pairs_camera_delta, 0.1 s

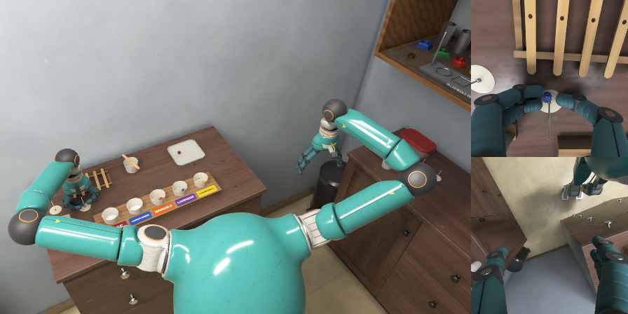R 288 30 1276, -4 72 69, -98 11 -16, 126, tips 0 -75 146, 12 74 147, -12 74 147. L -559 178 1381, -4 73 69, 89 -28 35, 17, tips 0 17 129, 12 -17 130, -12 -17 131. Base. Camera 1099, 4 -72 -69

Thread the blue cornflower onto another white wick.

R: position x=+0 y=+0 z=+0 | L: position x=+0 y=-2 z=-2 grip=+1 thumb thumb_x=+0 thumb_y=+0 thumb_z=+0 index index_x=+0 index_y=+0 index_z=+0 middle middle_x=+0 middle_y=+1 middle_z=+0 | base forward=+0 left=+0 turn_left=+0.0
